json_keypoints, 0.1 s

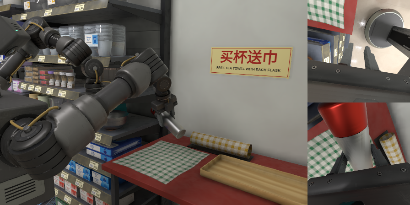R 724 -111 149, 36 9 -93, 90 -30 32, 56. L 399 -12 193, 0 -7 -100, -100 -2 0, 28. Base. Camera -159 -772 466, 75 63 -20, 65 -76 1
{"right": {"points": [680.9, -121.1, 260.6, 690.0, -99.5, 136.9, 758.1, -121.9, 161.2]}, "left": {"points": [398.8, -4.0, 313.1, 374.7, -12.6, 193.4, 422.7, -11.6, 193.3]}, "base": [0.0, 0.0, 0.000]}

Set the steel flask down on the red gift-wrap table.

{"right": {"points": [652.0, -121.8, 227.9, 646.0, -125.0, 103.9, 707.6, -134.4, 117.6]}, "left": {"points": [398.6, -3.9, 313.4, 374.7, -12.6, 193.7, 422.7, -11.5, 193.6]}}
